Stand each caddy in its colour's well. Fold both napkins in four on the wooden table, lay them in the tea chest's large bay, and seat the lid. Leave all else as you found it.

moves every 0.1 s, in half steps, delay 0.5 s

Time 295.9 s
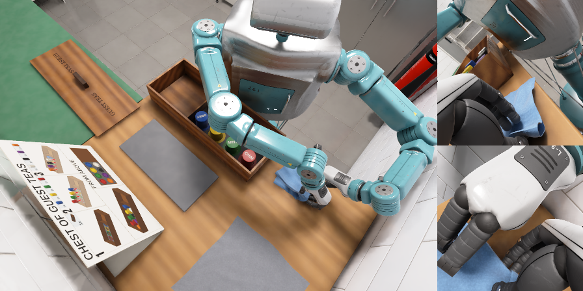C565 R580705303485598514574520435020t515530624i521564625m504565626e507650349 L593705317485598514573520435020t515470624i521436625m504436625e663666343

R470468502492516491500t500498500i500502500 L506466499491492489500
R477482503495512493500 L504476500494494492500i500499500
R487492501497506497500
L502496499
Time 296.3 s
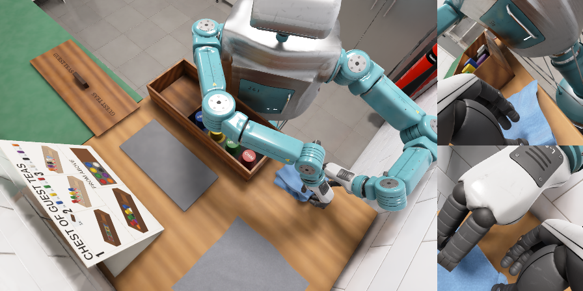C565 R579697302493600506574510433025t515527624i521567625m504567626e498646348 L594698317492599506575511435026t515473624i521433625m504433625e664662343

hold
hold
R496500500500504500500 L499498498500494500500t500501500
R489498500500508500500t501499500i500501500m501501500 L501498497500490500500i500499500m500499500
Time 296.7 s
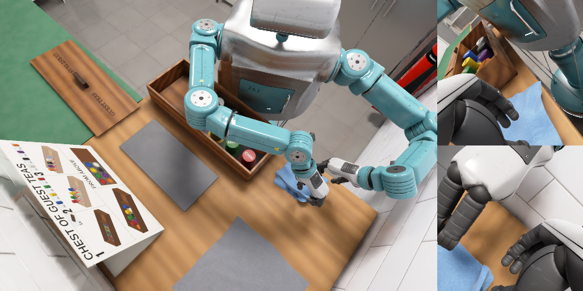C565 R574691303500600501567500426029t515525624i521569625m504569626e489644348 L595691316499600500579500439029t515475624i521431625m504431625e664660343

R481494497500512500500e487488501 L502496495500484500500
R474494496500518500500t500498500i500502500m500502500e484482503 L501492493500480500500t500502500i500498500m500498500
R470494496500522500500i500501500 L500490489500476500500
R467492495500524500500t500498500i500501500 L501492487500472500500t500502500i500498500m500498500
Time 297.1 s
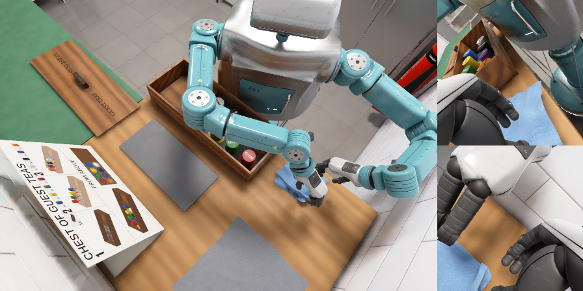C565 R574691302500600500567500425029t515525624i521569625m504569626e489644348 L596691316499600500580501439030t515475624i521431625m504431625e665660343

R467494495501524502500i500501500m500501500 L501494482500470500500i500499500
R467494495501524502500t500498500m500501500 L500494480500470500500t501502500i500499500
R467494495500524500500i500501500 L497492477500470500500i500499500m500499500
R468494492500524500500i500502500m500502500 L496494476500470500500t500502500i500498500m500498500
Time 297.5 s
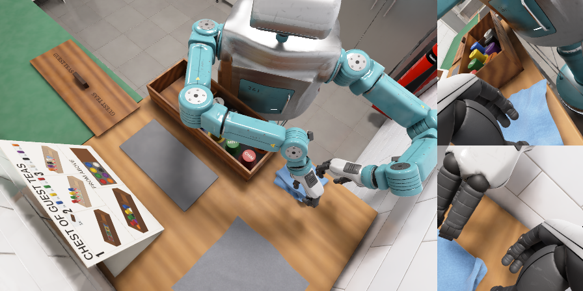C565 R569690302500600500558500419032t515524624i521571625m504570626e486641348 L596690315499600500587501450032t515477624i521429625m504429625e666658345

R470496491500526500500t500499500 L498496475500470500500
R472498491500526500500t500498500 L497498473500470500500t500502500i500498500m500498500
R472498491500524500500 L497498473500470500500
R472498491501524502500i500501500m500501500 L496500471500470500500t500502500i500498500m500498500e500492500
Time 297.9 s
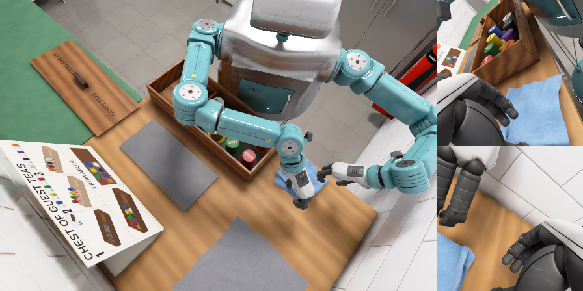C565 R562688301500600500543500410035t515522624i521572625m504572626e482639349 L596688311500600500595500470036t515478624i521428625m504428625e668658347

R475498489501524502500 L495500465500470500500m500499500
R477498488500526500500t500498500i500502500m500502500 L496500460500468500500t500503500i500498500m500498500
R477500488500526500500 L491504456500466500500
R477500488500524500500i500502500m500502500 L489504450498466501500t500503500i500498500m500498500
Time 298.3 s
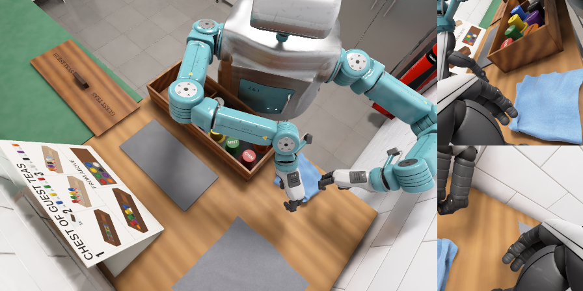C565 R556688299500600500525500403038t515520624i521573625m504573626e480638349 L595687305500600500600500492040t515480624i521426625m504425625e668657347

R480502489500524500500e506494499 L490504448497468499500
R480502489500526500500t501498500i500502500m500502500e511490500 L489502446499468498500i500498500m500498500
R482502488500526500500 L484504444500468500500m500499500
R482502488500524500500t500498500i500502500m500502500 L481504443500470500500t500501500m500499500
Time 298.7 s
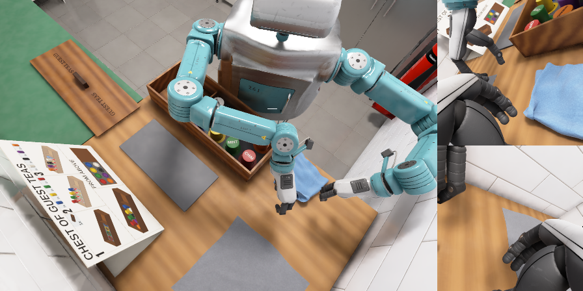C565 R550687297500600500507500400041t515519624i521575625m504575626e480637350 L594687298500600501599500516044t515482624i521424625m504423625e667657346

R482504488500524500500 L479506443498474501500
R482504488501524502500t500498500 L478506444498476501500
R481504487501524502500i500501500e512510497 L474506446500478500500
R480506485500524500500m500501500e510524493 L470508446500480500500
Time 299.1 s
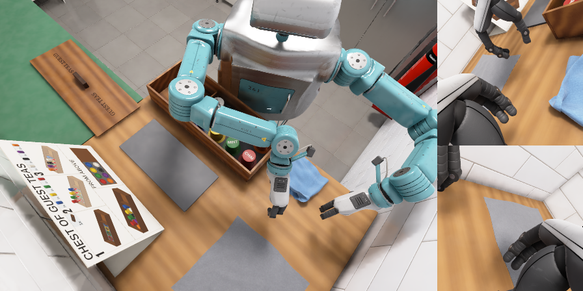C565 R546687294501600500488500401044t515517624i521577625m504577626e482635350 L592688286500600501592499539048t515484624i521422625m504421625e663657341

R479506483500524500500t500499500 L461510441499482498500e448496462
R480506480500524500500 L453512433499484498500
R480508478500526500500 L449512429499484498500
R475514474500526500500 L447518429501484497500
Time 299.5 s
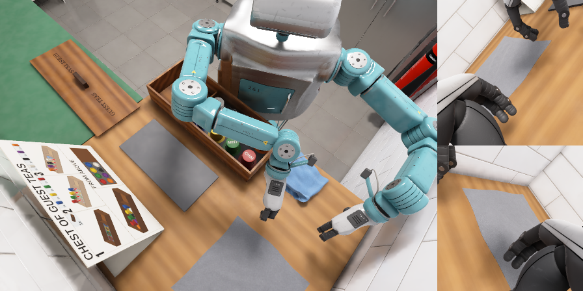C565 R542688292500600501470501405048t515516624i521578625m504578626e484636349 L587689274500600501583500556049t515485624i521421625m504421625e655659334

R469524465502528499500 L449520433501486497500
R463534460502528499500 L455524441501490497500
R467542464502522499500 L464528453499492498500
R475546472501516497500e514540498 L473532464
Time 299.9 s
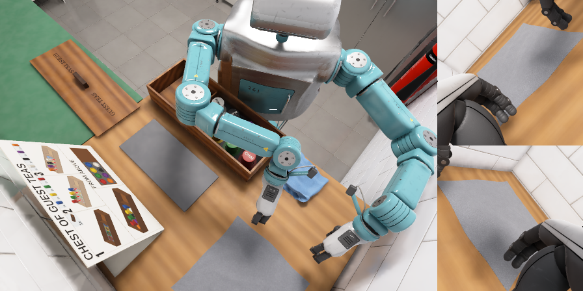C565 R538689288501600501453501411049t515515624i521579625m504579626e487640348 L578692261501600501575499566049t515485624i521421625m504421625e641658326

R486544484501508497500e508540499 L485536480
R492540492 L492538492
R499530498 L497536497500498500500
R500522500 L499526498
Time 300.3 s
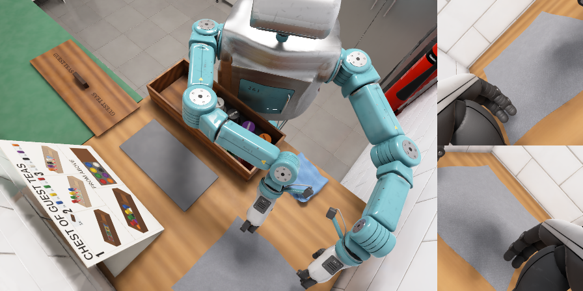C565 R531695280502600502437503423049t515515624i521579625m504579626e491645348 L568696248502600503568496573049t515485624i521421625m504421625e624658320

R500512500 L500514500
hold
hold
hold
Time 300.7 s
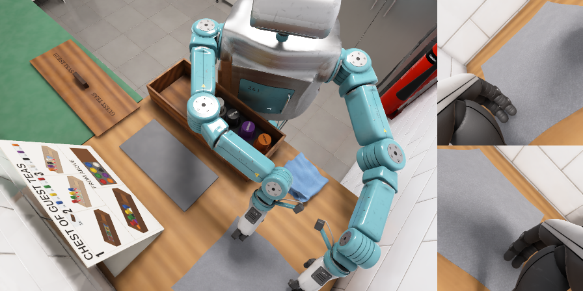C565 R528704277503600503433504426049t515515624i521579625m504579626e492651348 L565704244502600503567496574049t515485624i521421625m504421625e619661319

L500502500
R500502500
R500504500 L500504500
R500504500 L500504500
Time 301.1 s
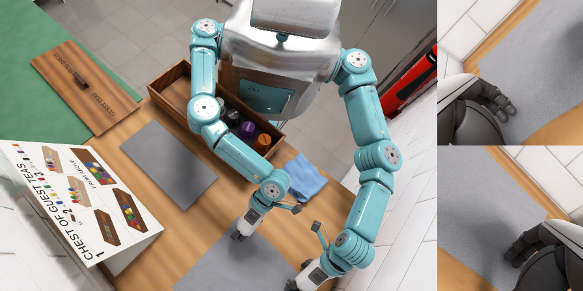C565 R528706277503600503433504426049t515515624i521579625m504579626e492652348 L565706244502600503567496574049t515485624i521421625m504421625e619661320

R500504500 L500504500
L500504500
R500504500 L500504500
L500504500
R503504503 L503504503
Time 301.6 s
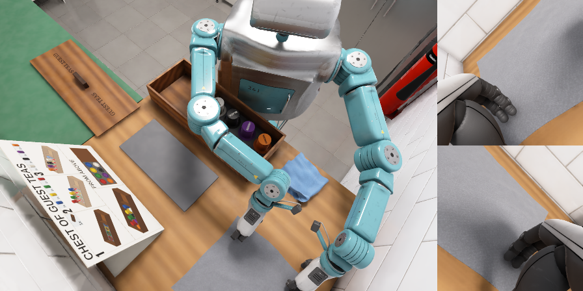C565 R528707277503600503433504426049t515515624i521579625m504579626e492652348 L565707244502600503567496574049t515485624i521421625m504421625e619662320

R508504508 L508506508
R514504516m501500500 L513506514
R519504522 L518506521
R523504527 L523506527
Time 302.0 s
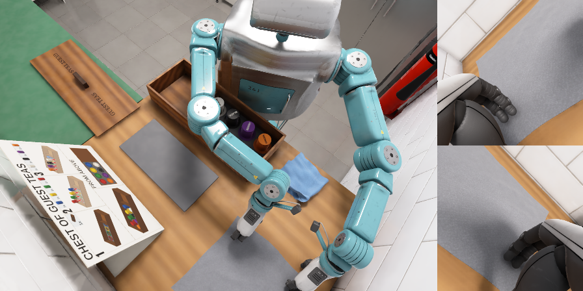C565 R528707277503600502433504426049t515515624i521579625m504579626e492653348 L565708244502600503567496574049t515485624i521421625m504421625e618662320

R525502533 L528506534
R528502534 L531504536
R528502534 L531504536
R529502535m499499500 L529506535m501500500
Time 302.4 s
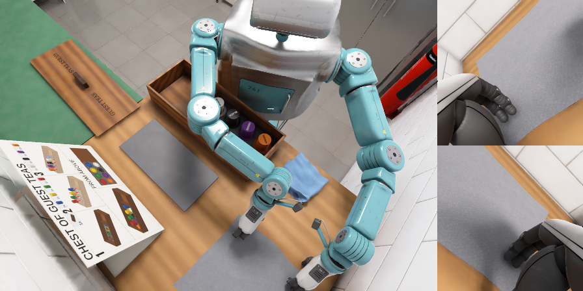C565 R530707280503600502433503426050t515515624i521579625m504580625e492653348 L567708246502600502567497574050t515485624i521420625m504421625e624663321

R530502537 L529506535
R531502535 L530504537
R531502535 L531504536
R531500535 L531504536i500501500
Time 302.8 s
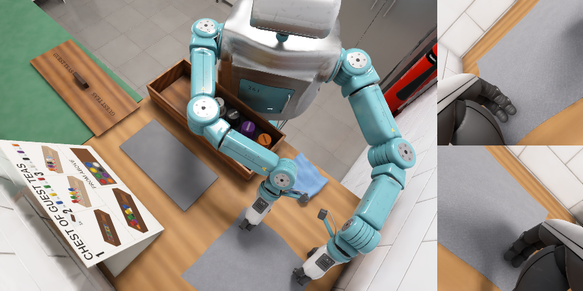C565 R536707287503600502433503426050t515515624i521579625m505580625e492653348 L573708253502600502567497574050t515485624i521420625m504421625e635665324

R530502537 L530504537
R525502533 L528504534m499500500
R523502527 L524504529
R518502521 L519504522m499500501
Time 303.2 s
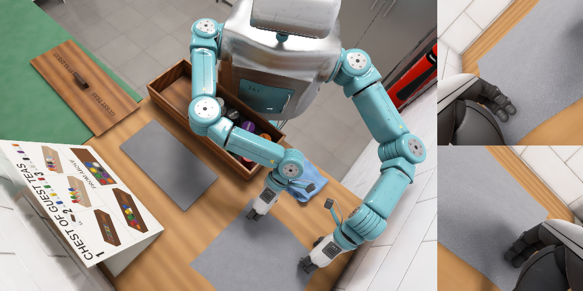C565 R542707294503600502433503426050t515515624i521579625m504579625e494654348 L579708261502600502567497574050t515485624i521420625m505420625e644666329

R514502516 L514504516
R508502509m501500500 L508504509i500502500
Ri500501500 Li500501500m500501500
Li500499500
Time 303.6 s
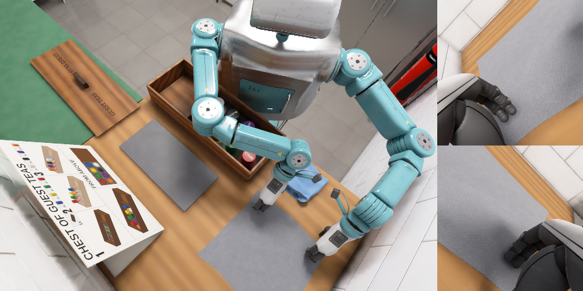C565 R548707301503600502433504426049t515515624i521579625m504579625e496655348 L584708267502600502567497574050t515485624i521420625m504420625e652666333

Li500499500
Lm500501500
R500498500501500502500 L501500502
R499488498 L501490502500502500500m501501500
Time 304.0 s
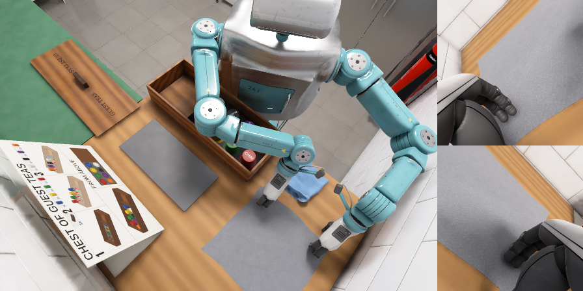C565 R550707304503600502433504426050t515515624i521580625m505579625e497655348 L586708270502600502567497574049t515485624i521421625m504420625e654666335

R498476496499500503500m499500500 L499478498
R496468495496502502500i500499500 L498468496
R488468488496500502500 L488466488499500503500
R474472470499500503500 L475470474497500503500m499500500
R462478458499500503500 L463476460
R458486453 L458484453
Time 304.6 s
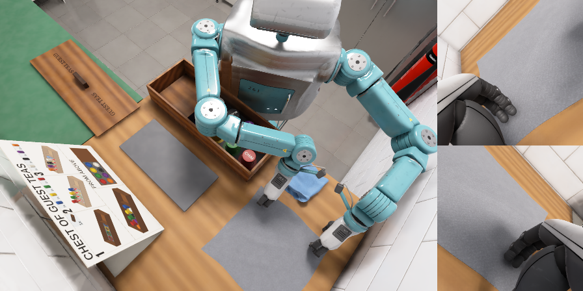C565 R549705303502600502433503426050t515515624i521580625m505579625e498654348 L586706270502600502567497574049t515485624i521421625m504421625e654665335

R458492453 L458492453
R458498455e482490499 L459498457
R461502456 L462502458
R462504458 L462506458
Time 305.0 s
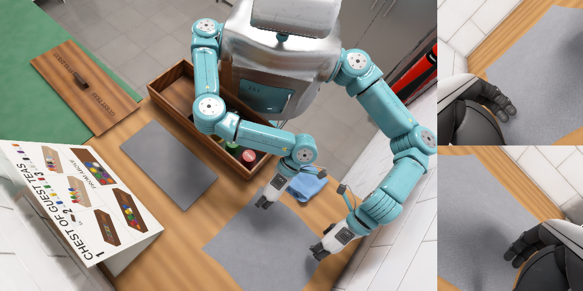C565 R544699298500600501432501426049t515514624i521579625m504579625e495651348 L582699264500600501567499574049t515485624i521421625m504421625e649663331

R463508460t500501500m500499500 L463506460i500501500
R468510466 L468508466
R477510473 L475510474
R485508480 L483508481
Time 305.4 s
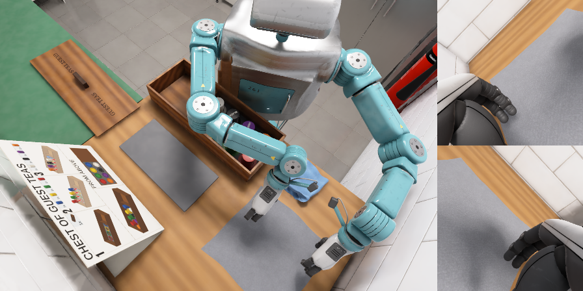C565 R536698288500600501432500426049t515515624i521579625m504579625e492649347 L573699255501600501568499574049t515485624i521421625m504421625e636663324

R491504489 L490504487
R496502495 L496502495
hold
hold
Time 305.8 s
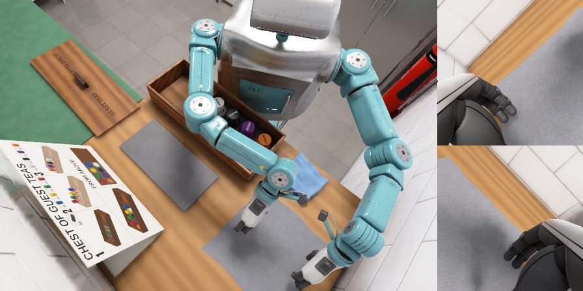C565 R529700281500600501432500426049t515515624i521579625m504578625e490650347 L566700248501600501568499574049t515485624i521422625m504421625e625662321

L500500500
R498506501 L497506499
R498516501500502500500 L496516495498502501500
R498526501500504500500 L492526492498504501500
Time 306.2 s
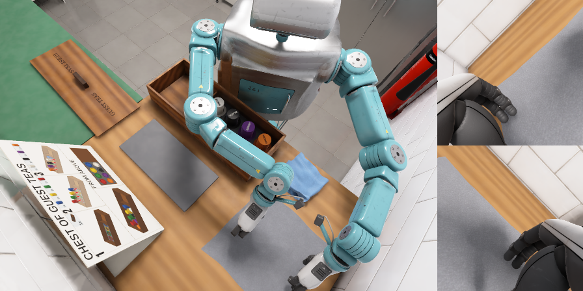C565 R528701279500600500432500426048t515515624i521579625m504578625e490651347 L565701246500600501568499574049t515485624i521422625m504421625e623662320

R498528501499504498500 L492528491498504501500
R498522501499504498500 L495522493500504500500
R498510501
L500502500
hold
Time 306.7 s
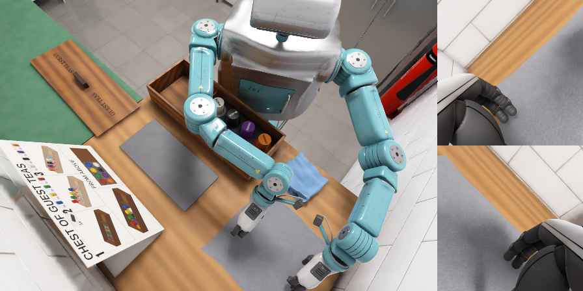C565 R527703279500600500432500427048t515515624i521579625m504578625e490652348 L564703245500600500568500573049t515485624i521422625m504421625e621663320

hold
R500502500 L500502500
R500504500 L500504500
R500506500 L500506500
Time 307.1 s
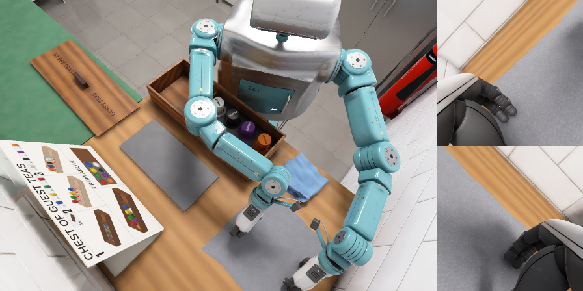C565 R527706279500600500430500428048t515515624i521579625m504578625e490654348 L563707244500600500570500572049t515485624i521422625m504421625e620664320

R500508500 L500508500
R500508500 L500508500
R500506500 L500508500
R500508500 L500508500
Ri500499500 L500510500m501500500
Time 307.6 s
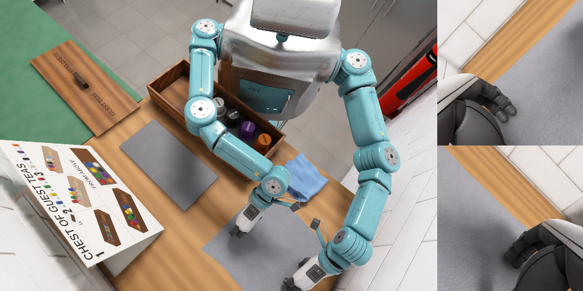C565 R527707280500600500430500428048t515515624i521579625m504578625e490654348 L563707244500600500570500572049t515485624i521422625m504421625e620665320

R503508501t500505500i500495500m500495500 Lt500495500i500505500m500505500
L503510501
R503508503i500495500 L504510505i500505500m500505500
R504508505t500505500i500495500m500496500 L506510504t501496500i500505500m500505500
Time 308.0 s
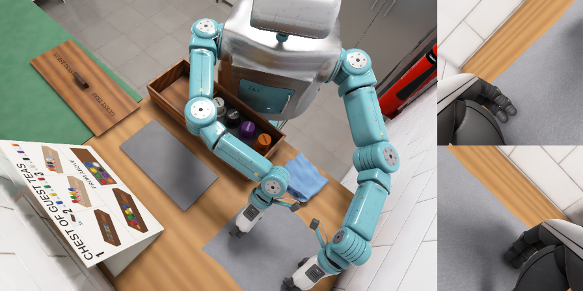C565 R527708279500600499430500428048t515515624i521579625m504578625e490655348 L563708244500600499570500572049t515485624i521422625m504421625e620665320

R504508505i500495500m500496500 L506510504t501496500i500505500m500505500
R504508505t500504500i500495500m500496500 Li500505500m500505500
R504508505t500504500i500495500m500496500 L506510504t500497500i500505500m500505500
R504508505t500504500i500495500m500496500 L506510504t500497500i500505500m500505500
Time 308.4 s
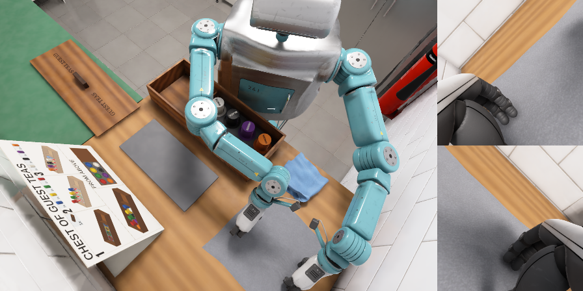C565 R527708280500600499430500428041t515518624i521575625m504574625e491655348 L563708245500600499570501572041t514482624i521426625m504426625e620665320

R504508505t500504500i500495500m500496500 L506510504t500497501i500505500m500505500
R504508505t500505500i500495500m500496500 L506510504t500497501i500505500m500505500
R504508505t500505500i500495500m500496500 L507512506t500497500i500505500m500505500
R504508505t500505500i500494500m500496500 Lt500496500i500505500m500505500
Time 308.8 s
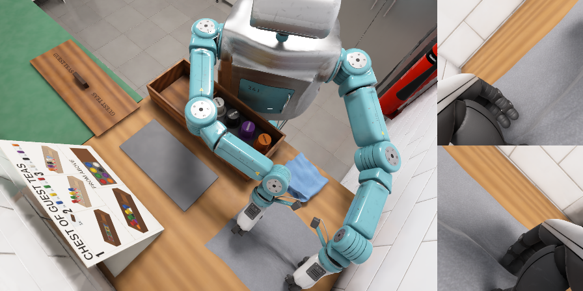C565 R528708281500600499430500428032t515522624i521570625m504569625e490655348 L564708245500600499570501572032t515479624i521431625m504432625e622666321

R503508503t500505500i500494500m500496500 L504512505t500496500i500505500m500505500
R503508503t500505500i500494500m500496500 L506510504i500506500m500505500
R506508504t500505500i500494500m500496501 L506512504t501496500i500506500m500505500
R506508504t500505500i500494500m500496501 L506512504t501496500i500506500m500505500
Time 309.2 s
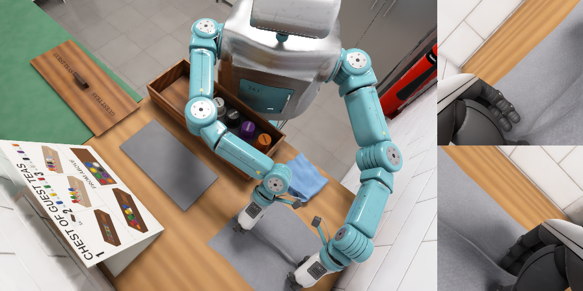C565 R529708281500600499430500428023t515527625i521565626m504564625e491655348 L565708246500600499570501572021t515474624i521436626m504438625e623666321

R504508505t500505500i500494500m500495500 L507510506t500495500i500507500m500505500
R504508505t500506500i500493500m500494500 L507510506t500495500i500507499m500505500
R504508505t500506500i500493499m500494500 L506512504t500495500i500508498m500505500
Rt500506500i500494499m500494500 Lt500495500m500505500
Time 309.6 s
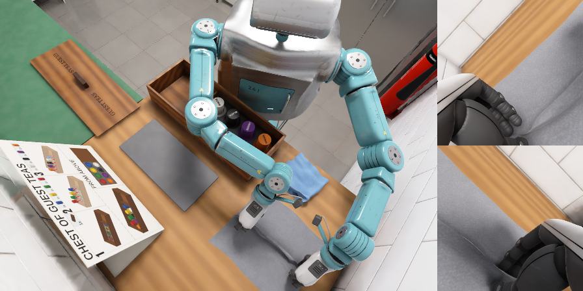C565 R530708282500600499430500428012t515532625i521558626m504559625e491655348 L565708247500600499570501572012t515470624i521442626m504444625e624666321

Rt500506500m500494500 Lt500495500
Rt500511497i499492497m501496498 L502510499t501493498i499505498m501503498
Rt502526489i497482492m501491495 Lt502477491i498516493m501508495
Rt505540479i496473486m501487492 Lt504464482i497525487m501513492
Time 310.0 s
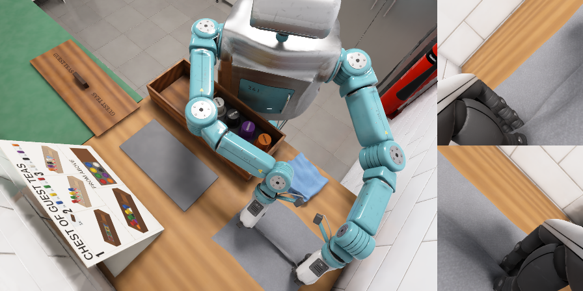C565 R530708283501600499430500428000t515537625i521552626m504553626e491655348 L566708248500600499570501572000t515465624i521449626m504450625e626667322

R500510500t505543476i495471484m501485491 Lt505461479i497528485m501515492
Rt505542476
hold
Ri495471484
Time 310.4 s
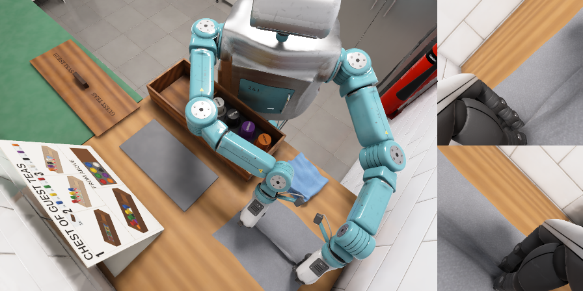C565 R530708283500600500430500428000t515538626i522551626m504551626e491655348 L566708248500600500570500572000t515463624i520450625m504452625e626667322

R498510501501500502500 Lt505460478
hold
hold
R497502499 L502502499
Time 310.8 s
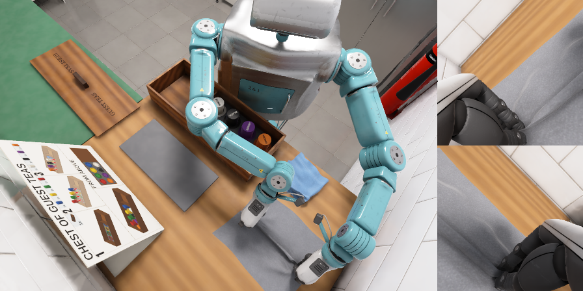C565 R531708283501600500430500428000t515539625i522551626m505551626e491655348 L566708248500600500570500572000t515463625i521451625m505453625e626667322

R497492499 L502492499
R498476501 L502476499m501514491
R501462502 L500462500
R500454500 L500452500
R499450498501500502500 L500448500
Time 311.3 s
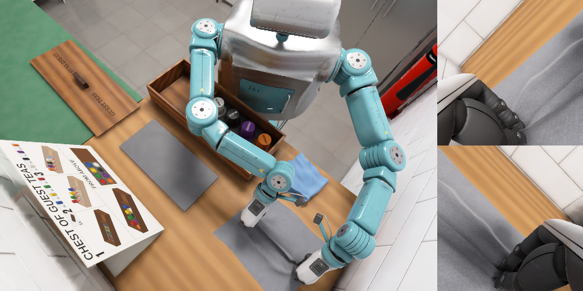C565 R531708283500600499430500428000t515539625i522551626m505551626e491655348 L566708248500600500570500572000t515463624i521451625m505453625e626667322

R497446499499500503500 L500446500499500503500
R497446499 L500446500
R497446497497500503500 L499446498497498503500
R497446497497498503500e500462504 L497446499495498504500
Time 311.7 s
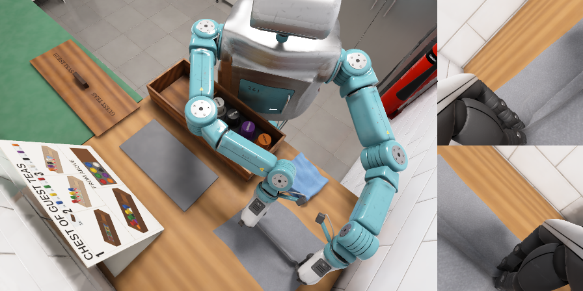C565 R531702283500600500430500428000t515539625i522551626m505550626e491652348 L566703248500600500570500572000t516463624i521451625m504454625e626664321

R496448495495498504500e500456504 L499446498495498504500
R496450495495498504500e501452506 L500446500495498504500
R496456495497498503500 L498456501497498503500
R497462497497498503500 L500462500497496503500
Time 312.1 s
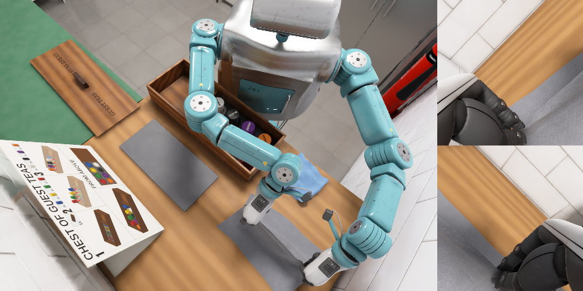C565 R530690283499600499430498428000t515539625i522551626m505550626e491646348 L566691248499600499570502572000t516463624i521451625m504454625e626659320

R497472497497498503500 L497472499
R497482497 L499482498498498501500
R497492499498498501500 L500492500498500501500
hold
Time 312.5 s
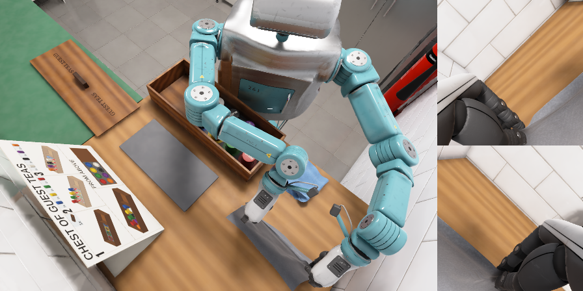C565 R529679282495600496432494427000t515539625i522551626m505550626e492637349 L566679248496600496568506573000t516463624i521451625m504454625e627655320

R500500500
hold
hold
hold
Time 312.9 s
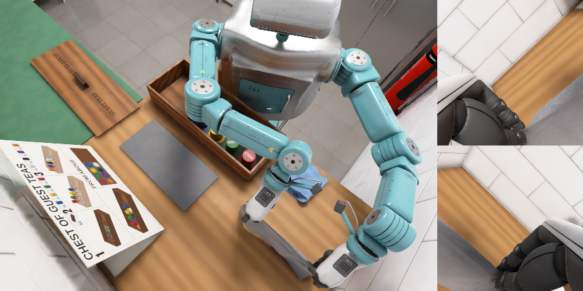C565 R528674281494600494433491427000t515539625i522551626m505550625e491635349 L565674247494600494567508574000t516463624i521451625m504454625e627653320

hold
hold
hold
hold
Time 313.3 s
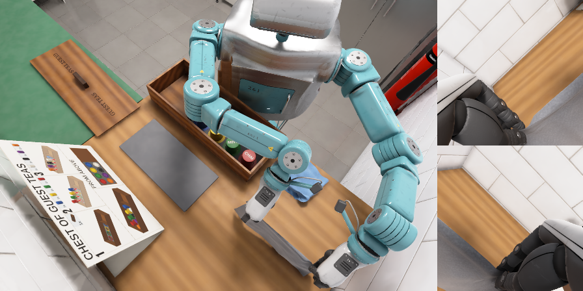C565 R528674281494600493433491426000t515539625i522551626m505550625e491635349 L566674247494600494567509574000t516463624i521451625m504454625e627653320

hold
hold
hold
R501506502 L501506502
